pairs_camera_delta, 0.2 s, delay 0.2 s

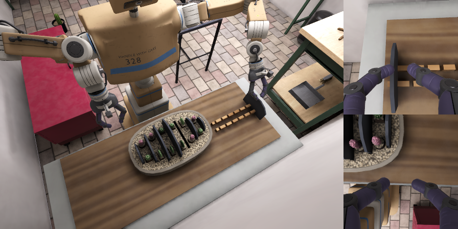R -227 32 709, 9 64 76, -89 40 -23, 31, tips 0 -24 146, 0 24 147. L 433 -92 880, 30 85 43, -88 42 -23, 18, tips 0 18 146, 0 -17 147. Base. Camera 872, 3 -46 -89

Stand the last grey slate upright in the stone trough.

R: position x=+0 y=+0 z=+0 rotation rx=+0.0 ry=+0.1 rz=+0.0 grip=+1 thumb thumb_x=+0 thumb_y=+0 thumb_z=+0 index index_x=+0 index_y=+0 index_z=+0 | L: position x=+18 y=-5 z=+6 rotation rx=-0.4 ry=+0.5 rz=-0.4 grip=+1 thumb thumb_x=+0 thumb_y=+0 thumb_z=+0 index index_x=+0 index_y=+0 index_z=+0 | base forward=+0 left=+0 turn_left=+0.0
